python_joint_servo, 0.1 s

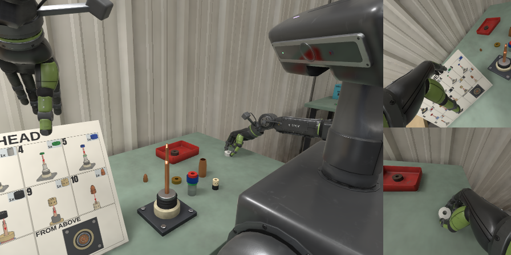R joints 87 82 -91 88 -83 41 -147, 531 -459 15, 17 46 -87, 93 -36 -1, 17, tips 15 23 124, 15 67 125, 7 44 68, -10 40 60, -21 40 55. L joints -22 124 64 101 116 -80 24, 410 243 319, 2 0 -100, -94 34 -1, 96, tips 15 12 123, 21 -106 124, 4 -106 125, -13 -107 122, -28 -104 102. Torso joints 227. Base. Camera -25 335 429, 68 -67 -30, -70 -72 3
right.servo_j([1.514, 1.436, -1.589, 1.532, -1.452, 0.707, -2.558])
right.gripper.move(0.017)
right.move_thumb(0.015, 0.023, 0.124)
right.move_index(0.015, 0.067, 0.125)
right.move_middle(0.007, 0.044, 0.068)
right.move_ring(-0.010, 0.040, 0.060)
right.move_little(-0.021, 0.040, 0.055)
left.servo_j([-0.388, 2.167, 1.115, 1.771, 2.018, -1.393, 0.424])
left.gripper.move(0.096)
left.move_thumb(0.015, 0.012, 0.123)
left.move_index(0.021, -0.106, 0.124)
left.move_middle(0.004, -0.106, 0.125)
left.move_ring(-0.013, -0.107, 0.122)
left.move_little(-0.028, -0.104, 0.102)
torso.move(0.227)
base.move(0.000, 0.000, 0.000)

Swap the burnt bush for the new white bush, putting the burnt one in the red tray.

right.servo_j([1.523, 1.437, -1.582, 1.535, -1.456, 0.722, -2.552])
right.gripper.move(0.002)
right.move_thumb(0.015, 0.034, 0.121)
right.move_index(0.016, 0.056, 0.122)
right.move_middle(0.007, 0.044, 0.065)
right.move_ring(-0.010, 0.040, 0.058)
right.move_little(-0.021, 0.041, 0.053)
